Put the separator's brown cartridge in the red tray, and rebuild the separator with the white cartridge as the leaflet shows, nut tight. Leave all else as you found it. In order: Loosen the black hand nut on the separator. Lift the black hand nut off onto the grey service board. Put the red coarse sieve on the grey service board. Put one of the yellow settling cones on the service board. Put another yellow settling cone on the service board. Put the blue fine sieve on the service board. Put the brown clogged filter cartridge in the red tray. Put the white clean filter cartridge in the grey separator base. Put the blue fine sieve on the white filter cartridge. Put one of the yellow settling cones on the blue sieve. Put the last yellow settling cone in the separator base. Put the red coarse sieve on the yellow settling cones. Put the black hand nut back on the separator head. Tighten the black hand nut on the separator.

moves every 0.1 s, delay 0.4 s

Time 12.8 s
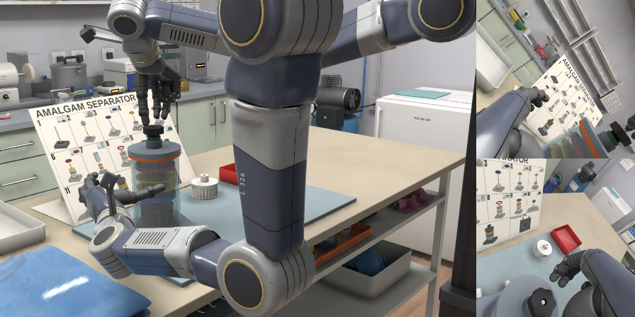C515 R456555529500600500528500596053t515513624i524580625m506581625r490540566l479539559e524523514 L447583505538490592592500462096t515528614i521378614m504378615r487377612l472382592e510575399

Rt500504500i500500499m500495500
R501499498500498500500t500501500i500501500m500495500
R501500498500487500500t500504499i500496499m500499499
R501500499500476500500t500510498i499492499m500496498r500501498l500500498
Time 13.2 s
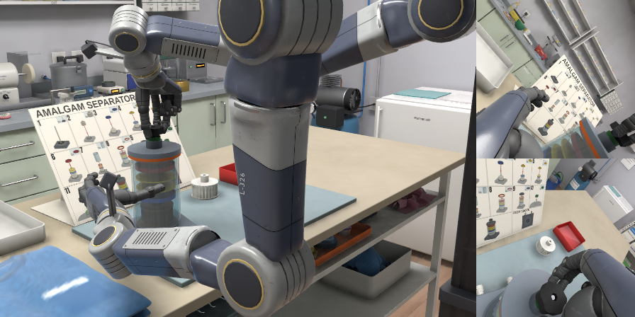C515 R457562528500600500528500596039t515519624i524573625m506573625r490540566l479539559e525526513 L447583505538490592592500462096t515528614i521378614m504378615r487377612l472382592e510575399

R501499499500471501500t501516496i499488498m500493497r500500497l501500497e520508520
R501499499500472500500t500514497i499489498
R501499498500482500500r500500497l501501497
Rr500500497
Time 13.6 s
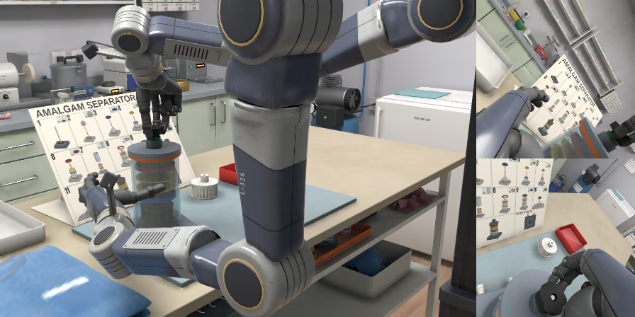C515 R457562529500600500521500598036t516521624i524574625m506571626r490540566l479539559e527527515 L447583505538490592592500462096t515528614i521378614m504378615r487377612l472382592e510575399

Rt501515497i499489498m500493498l500500498
Rt501516497i499488498m500492498r500500497l500500498
R501499498500496500500l500500498
R501499498499477500500t501514497r500501497l500501498
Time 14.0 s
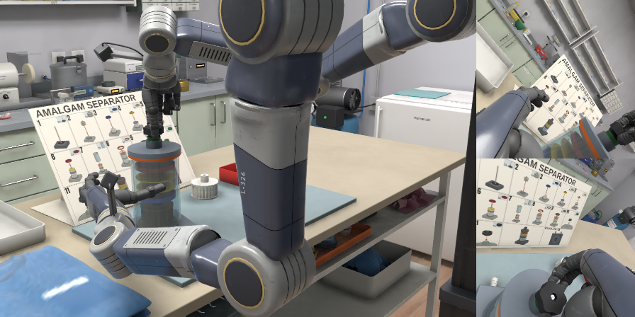C515 R457562529500600500484500599034t515523624i524573625m506570625r490540563l479539556e535531522 L447583505538490592592500462096t515528614i521378614m504378615r487377612l472382592e510575399

R501499499499456500500l500501498e534508523
R502500498500446500500
R502500498500445500500t502513497i498489498r500501498l500501499
R502500497499446500500m500492498l500501499e532503516
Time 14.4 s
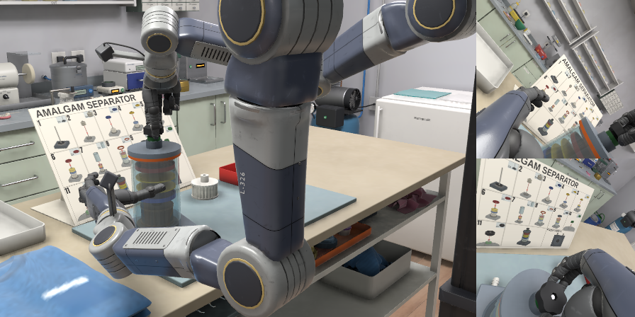C515 R457562529500600500483500598034t515523624i524573626m506571625r490540560l479540554e536531522 L447583505538490592592500462096t515528614i521378614m504378615r487377612l472382592e510575399

R502499497499448500500r500501499
R503499497499450500500r499502499e514491511
R503500497499452500500 L501499498
R503500498499453500500
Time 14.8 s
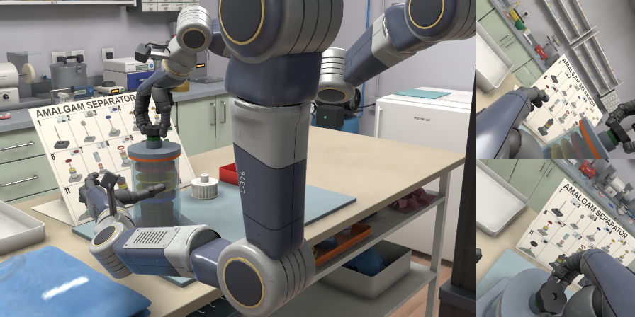C515 R457562529500600501427500568034t515523624i525574626m506571625r490541557l478541552e551535531 L447583505538490592592500462096t515528614i521378614m504378615r487377612l472382592e510575399

R503500498499453500500
R503500498499453499500
R504500498499455499500
R504500498499458499500
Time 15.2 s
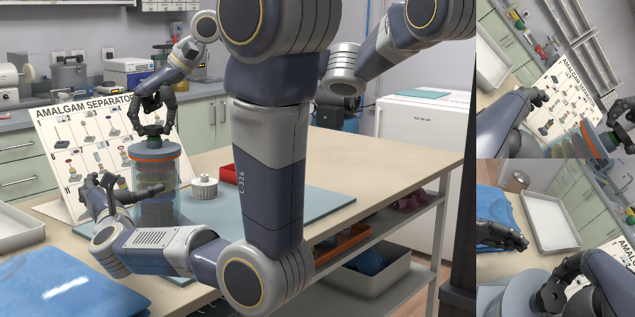C515 R457562529500600501400500490034t515524624i524574626m506571625r490543556l478542551e557532536 L447583505538490592592500462096t515528614i521378614m504378615r487377612l472382592e510575399

R504499498500465499500t504512497m500492497
R505499498500481499500
hold
Rt505514497i499491498
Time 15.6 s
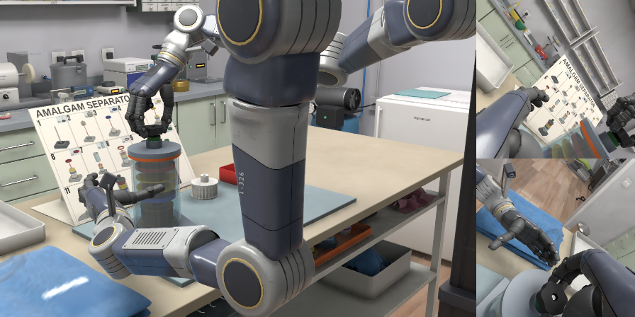C515 R456562530500600501424500435034t514523624i524573626m506571626r489543556l478542551e546525533 L446583505538490592592500462096t515528614i521378614m504378615r487377612l472382592e510575399

hold
Rt503509499i500494499m500496499
R504497499500502499500t500501500i500499500m500499500
R504497499500510499500t500499500i500501500m500501500e508503506
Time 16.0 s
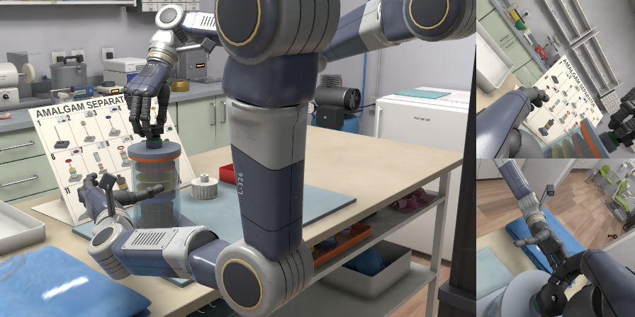C515 R456562529499600500455500411034t514522624i523572626m506570625r489543556l478542551e537519529 L446583505538490592592500462096t515528614i521378614m504378615r487377612l472382592e510575399

R504498499500525499500t500498500i500503500m500503500e525514514
R504499500500537499500t501497500i500504500m500504500e534521515
R503499500499543500500t501495500i500505500m500505500r500499501l500499501e535522512
R501499499499546501500t501496500i500503500m500504500r500499502
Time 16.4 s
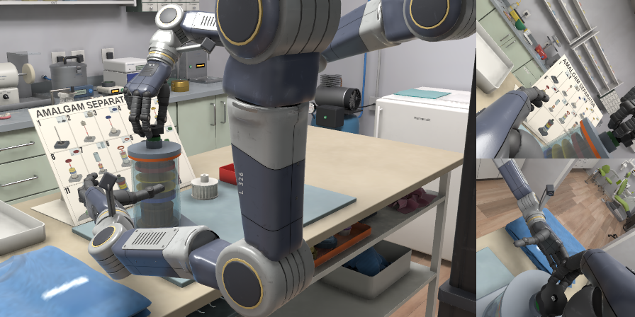C515 R456562529499600500455500411035t514522624i524572626m506570625r489543556l478542551e537519529 L446583505538490592592500462096t515528614i521378614m504378615r487377612l472382592e510575399

R500500499500547501500r500498506l501498505
R500499498500547500500m500501500r500499504l501499503e513512500
R500499498500547500500r501497504l501499506
R501499499500548500500r500499505
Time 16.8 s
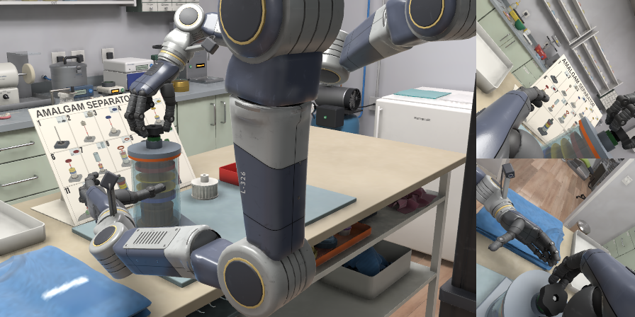C515 R457561529501600500418501443043t514518624i524577626m506576626r490543556l478542551e550526535 L447583505538490592592500462096t515528614i521378614m504378615r487377612l472382592e510575399

R501499499500550500500l501499504
R500500499500552500500l500500502e473497488
R500500499500554500500
R500499499500556499500r500500501
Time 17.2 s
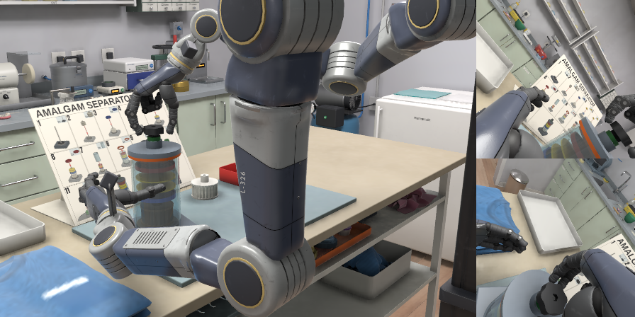C515 R457561529500600500400500501047t514516624i524578626m506578626r490541561l478540555e557532536 L447583505538490592592500462096t515528614i521378614m504378615r487377612l472382592e510575399

R501499499500557499500e453487472
R501499499501556499500
R501499499501555499500
R503500498500540498500
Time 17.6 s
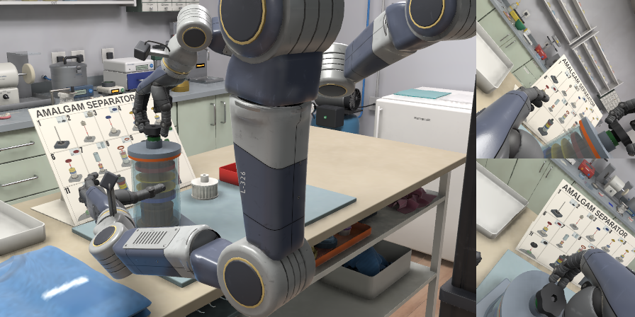C515 R456561529499600499428500569048t514516624i524578626m506578626r490540565l479539559e547532531 L447583505538490592592500462096t515528614i521378614m504378615r487377612l472382592e510575399

hold
R503499499500504499500
hold
hold
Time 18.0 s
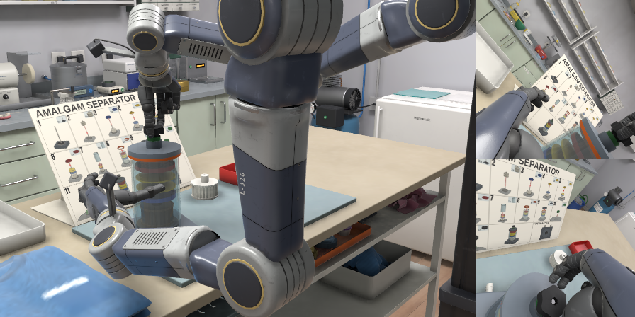C515 R456561529499600500513500599048t514516624i524578626m506578626r490540566l478539560e528526517 L447583505538490592592500462096t515528614i521378614m504378615r487377612l472382592e510575399

R501499500500499500500t501502500i500498500m500498500
R501499499500498500500t501505500i500494500m500495500
R501500499m500495500
R501500500500498500500t500504500i500494500m500495500
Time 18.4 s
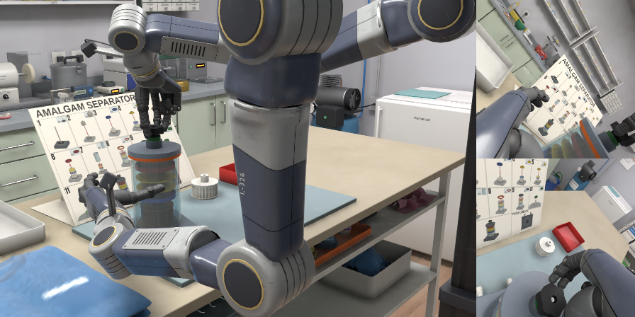C515 R456561529500600500529500596048t514516624i524578626m506578626r490540566l478539560e525525514 L447583505538490592592500462096t515528614i521378614m504378615r487377612l472382592e510575399

Rt500504500i500494500m500495500
R502499500500495500500t500499500i500499500m500495500
R502500500500476500500t500501500i500498500m500499500e518506519
R501500499499455500500t500507499i500495499m500498499r500500499l501500499
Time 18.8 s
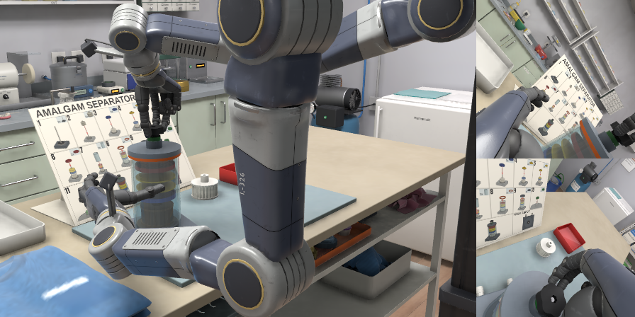C515 R456561529500600500527500596040t515519624i524573626m506574626r490540566l478539560e525525514 L447583505538490592592500462096t515528614i521378614m504378615r487377612l472382592e510575399

R502500499499446500500t500514498i499492498m500496498r500500497l501500497
R503499499499445501500t500512498m500495498e544512531
R502499499500445501500r500500497
R502499499500445500500t499512497i499491498m500494498r500500497l501500498
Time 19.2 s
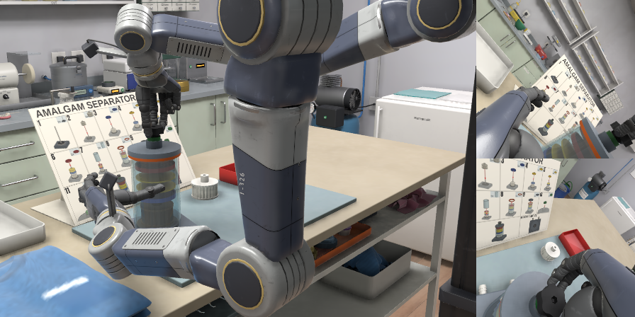C515 R456561529500600500519499598038t516519625i524571626m506571626r490540566l478539560e529526518 L447583505538490592592500462096t515528614i521378614m504378615r487377612l472382592e510575399

R502499499500448500500t499513497i499490498m500493498l501501498e531502516
R502499499499450501500t499514497r500500497l500500498e523494515
R502499500499452500500t499513497r500501497l500500498
R502499500499454500500l500500498
